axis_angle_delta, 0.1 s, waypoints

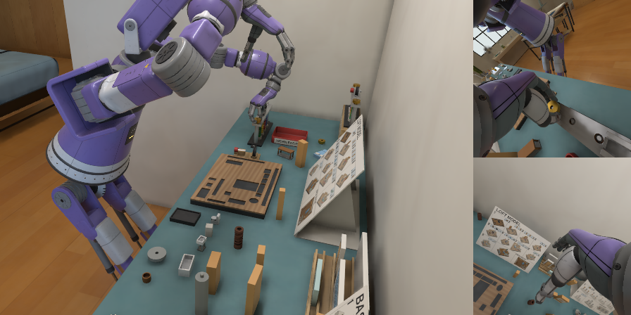R 462 -26 1304, 0 0 -100, 100 0 0, 96, tips 15 -12 123, 21 106 124, 4 106 125, -13 107 122. L 349 505 920, 0 0 -100, 56 83 0, 22, tips 16 -28 124, 24 -64 125, 6 -66 125, -10 -43 56. Base. Camera 642 -1011 1552, -21 86 -47, 96 27 6

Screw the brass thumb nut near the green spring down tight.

right position: 0.0 0.0 0.0; rotation: -0.36 0.74 -0.56 0.1
left position: 0.3 0.0 0.0; rotation: 0.04 0.07 -1.00 1.1; gripper: 0.7; thumb: -0.1 -1.1 -0.3; index: -0.1 0.5 -0.2; middle: 0.1 0.6 -0.2; ring: 0.0 0.0 0.0
base: 0.0 0.0 0.0
